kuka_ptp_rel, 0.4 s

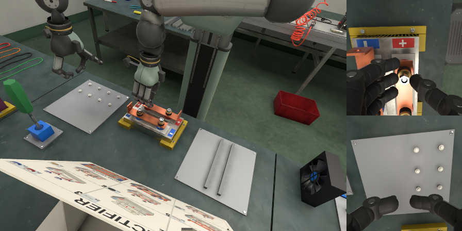R joints 116 44 -126 98 -70 16 -38, 554 -304 127, 1 0 -100, -100 1 -1, 13, tips 0 -16 129, 23 102 129, 0 14 130, -23 101 130. L joints 97 4 -102 91 -78 8 171, 483 -47 91, -1 -1 -100, -100 9 1, 14, tips 0 16 145, 23 -15 146, 0 -15 147, -23 -15 147. Torso joints 721. Base. Camera 903 200 517, -66 -23 -72, -44 89 12

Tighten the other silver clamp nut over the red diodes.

R: PTP_REL {A1 -0.09, A2 0.03, A3 -0.03, A4 -0.02, A5 0.09, A6 -0.07, A7 -0.03}
R: GRIP(12.7)
L: PTP_REL {A1 -4.62, A2 0.35, A3 5.23, A4 -2.16, A5 -5.05, A6 -3.85, A7 1.02}
L: GRIP(12.1)
L: SET_thumb({thumb_x 0.0, thumb_y -0.2, thumb_z -0.1})
L: SET_index({index_x 0.0, index_y 6.2, index_z 0.1})
L: SET_middle({middle_x 0.0, middle_y 0.6, middle_z -0.4})
L: SET_ring({ring_x 0.0, ring_y 7.1, ring_z -0.2})
SET_torso({t1 0.8})
